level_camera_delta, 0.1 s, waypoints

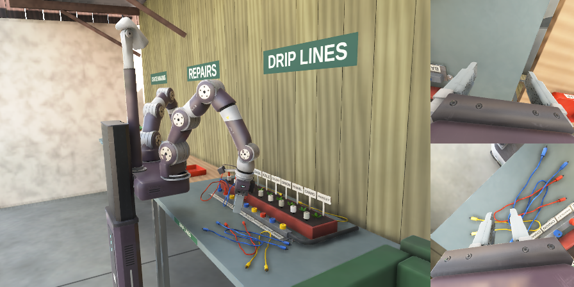R 68 454 1175, -21 97 11, 7 -9 99, 32. L -236 481 2009, 0 100 0, -46 0 89, 94. Base. Camera 636, -1 17 99, 100 4 0

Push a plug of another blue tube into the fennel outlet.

R498500503501503504500 L500500499 B500500500
